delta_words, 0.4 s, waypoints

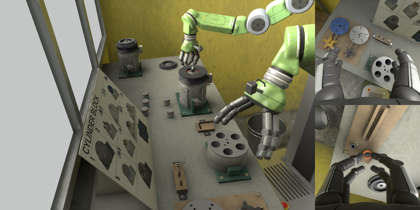R 128 606 1244, -4 100 6, -82 0 -57, 16, tips 18 -16 146, 18 16 146, -18 15 146, -18 -15 146. L 180 438 472, -49 84 -24, -48 -3 87, 126, tips 18 74 147, 18 -74 147, -18 -74 147, -18 74 147. Base. Camera 637, -4 57 82, 100 8 0

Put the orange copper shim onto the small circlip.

R right 0 close 11t500505500i500494499m500495499r500506499 L right 0 B500500500
